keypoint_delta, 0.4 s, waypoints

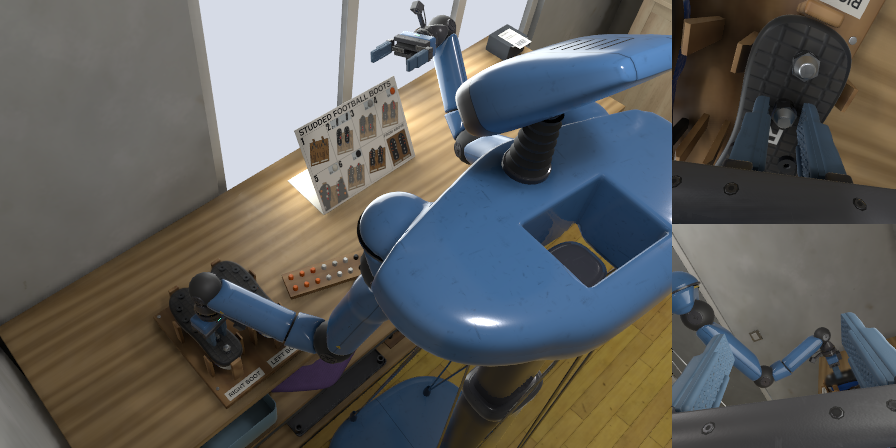R 172 943 1242, -64 -13 -76, -76 24 60, 94. L -252 1456 764, 0 100 -1, -61 0 -80, 26. Base. Camera 2388, 3 79 61, 100 -4 0

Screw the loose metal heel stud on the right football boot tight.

R500500500 L500501499539499493464500510 B500500500
